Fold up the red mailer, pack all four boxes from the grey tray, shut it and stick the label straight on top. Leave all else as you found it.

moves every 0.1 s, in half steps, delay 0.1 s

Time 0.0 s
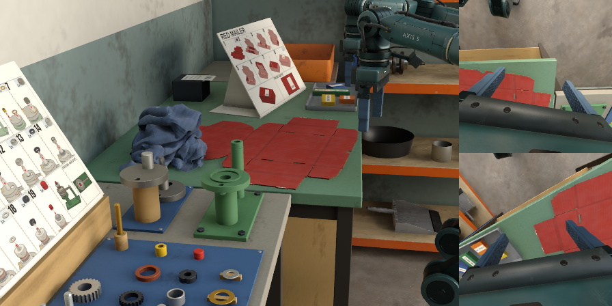C520 R592599661500600500455500411110e651554706 L577596549500600499454499411110e623552491

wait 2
L501502503503498499500
L504508506
L505514508505496498500
L507518515508492497500e495534496
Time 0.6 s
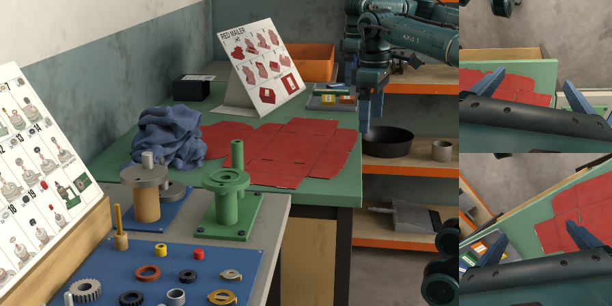C520 R592599661500600500455500411110e651554706 L577597550500600501455501411110e623553491

L510520523510492495500e490544498
L512524530513494494500e490546498
L515526540514494492500
L518524549514494492500e477556510
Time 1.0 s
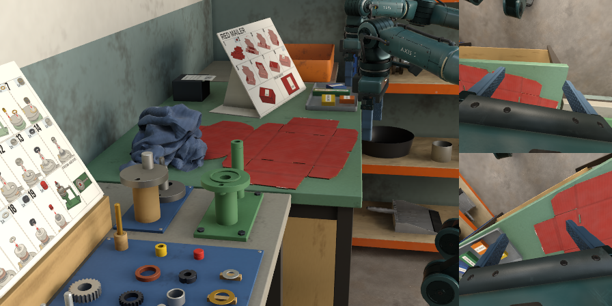C520 R592599661500600500455500411110e651553706 L579602555504599510460510409110e622561490

L520524561514496492500e470552517
L522520571514498492500e464550527
L525514580511502493500e457548535
L530510584508506495500e451542544
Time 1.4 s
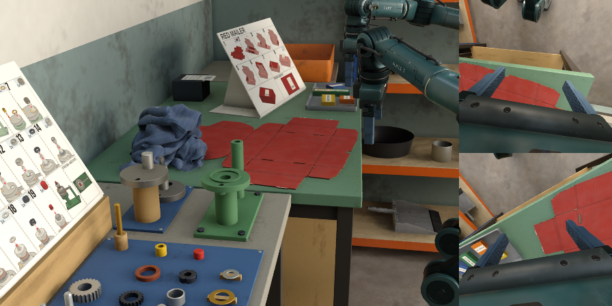C520 R592599661500600500455500411110e651553706 L585607571510597520463523410110e613576497

L535502588508508497500e445532554
L538498587505510498500e446520559
L541492584502512501500e444508562
L544490581499512504500e444496569
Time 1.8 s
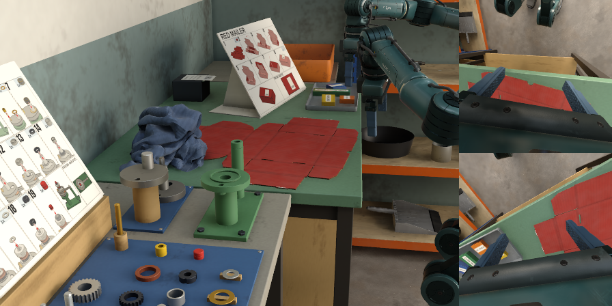C520 R592599661500600500455500411110e651554706 L591607588513597523458526413110e604581506

L543490572495512507500e448488570
L542488563495514509500e453476572
L540490552493514512500e460468566
L538490542492510514500e467464560
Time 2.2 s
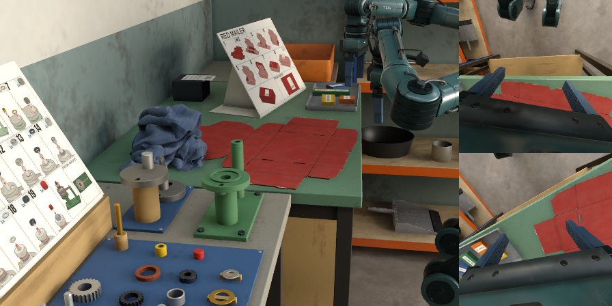C520 R592599661500600500455500411110e651553706 L601605603509598518449520417110e592578521

L532492534491508514500e473460560
L527494525491508514500e479460554
L521496519492506514500e485460546
L517496513493504512500e491460535
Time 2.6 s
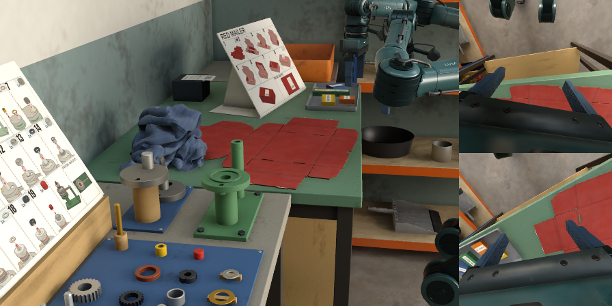C520 R592599661500600500455500411110e651553706 L607603610499599511442508419110e586569534

L514498509494504511500e493470529
L509500505495504509500e495482524
L504498501e498488510
L502498501
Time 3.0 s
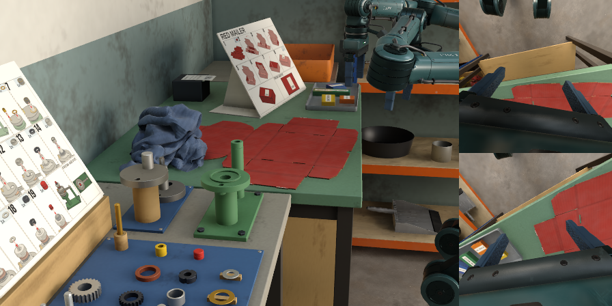C520 R592599661500600500455500411110e651554706 L610603612492599506439500421110e584563541

L500500500500500500500
hold
L500500500
hold
B503501508
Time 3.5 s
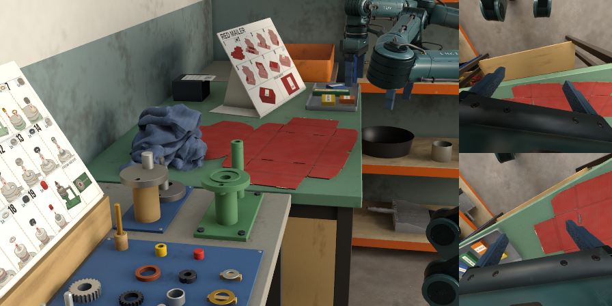C520 R592599661500600500455500411110e651553706 L610603612492599506439500421110e584562541

B508502523
B514504540
B518506554
B521507562
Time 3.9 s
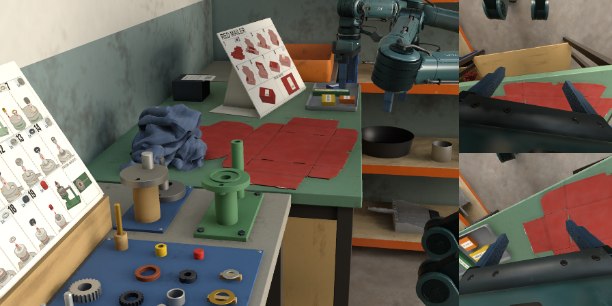C520 R583599653500600500462500407110e642553704 L605603606491599506446500416110e585562535

B521506562
B519505555
B514504543
B509503526
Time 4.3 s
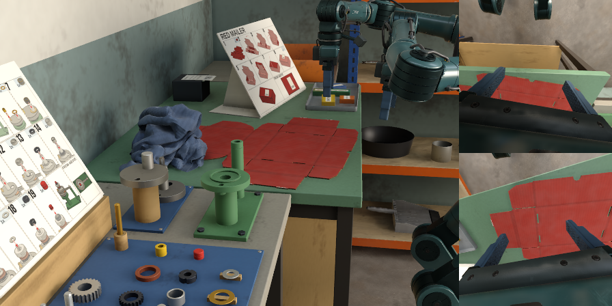C520 R567599633501600500479500402110e615553694 L597603591490599504462500408110e590562517

hold
hold
hold
hold
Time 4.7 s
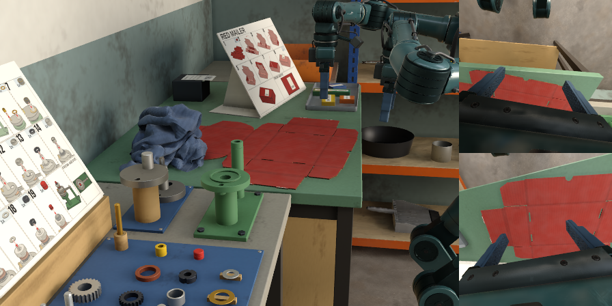C520 R565599630500600500482500402110e609553690 L596603588490599504464500407110e591562513

hold
hold
R447522493500508500478 L500504500500500500460
R397544484500516500500 L499510502500500500460
R393552483500518500500 L497512501500500500460
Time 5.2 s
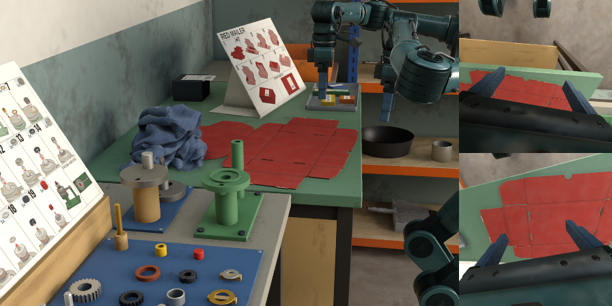C520 R561600629500600500480500402105e608554687 L596603588490599504464500407110e591562513

R409544487499516502500 L500508500500500500460
R423546490501512503500 L502508501500500500460
R435564490501510503500 L500510500500500500460
R453582493501508503500 L499512502500500500460
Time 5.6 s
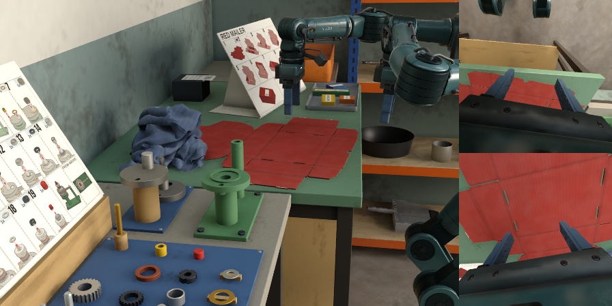C520 R541611626501600500468500405088e603560667 L596605588490599504465500407073e591563513

R475590497 L501516503500500500460
R492588499 L501520503500500500460
R497572501 L499522502500498500460
R504548500 L499522502500498500463
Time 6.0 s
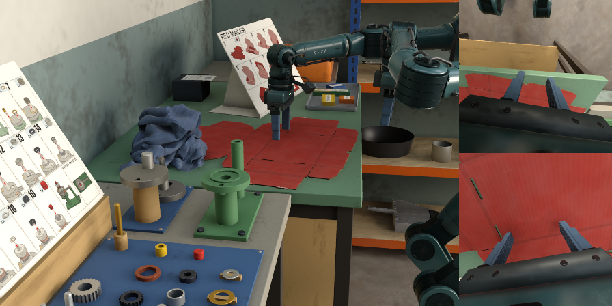C520 R535629625500600500465500406088e603570656 L596609589490599503465500407037e591565513

R522528504 L500524500
R541530509 L497528501
R554530514 L499530502
R563530515 L499534502
